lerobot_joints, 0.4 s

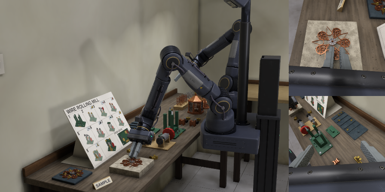R joints 29 -8 0 124 42 59 75, 364 -232 278, 45 65 -61, 78 -62 -9, 110. L joints 25 38 2 116 73 -57 148, 399 485 52, 10 71 -69, 99 -15 -1, 12. Torso joints 514. Camera -203 1873 670, 35 -91 -22, -93 -36 -2
{"right_j1.pos": 29.0, "right_j2.pos": -8.5, "right_j3.pos": -0.5, "right_j4.pos": 124.1, "right_j5.pos": 42.3, "right_j6.pos": 58.6, "right_j7.pos": 75.5, "right_grip.pos": 100, "left_j1.pos": 25.3, "left_j2.pos": 37.6, "left_j3.pos": 2.3, "left_j4.pos": 116.3, "left_j5.pos": 73.4, "left_j6.pos": -56.8, "left_j7.pos": 147.9, "left_grip.pos": 11, "t1.pos": 514.5}

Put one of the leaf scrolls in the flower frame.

{"right_j1.pos": 29.0, "right_j2.pos": -8.5, "right_j3.pos": -0.5, "right_j4.pos": 124.1, "right_j5.pos": 42.3, "right_j6.pos": 58.6, "right_j7.pos": 75.5, "right_grip.pos": 100, "left_j1.pos": 23.9, "left_j2.pos": 35.0, "left_j3.pos": 3.0, "left_j4.pos": 117.6, "left_j5.pos": 75.4, "left_j6.pos": -57.3, "left_j7.pos": 146.1, "left_grip.pos": 11, "t1.pos": 514.5}
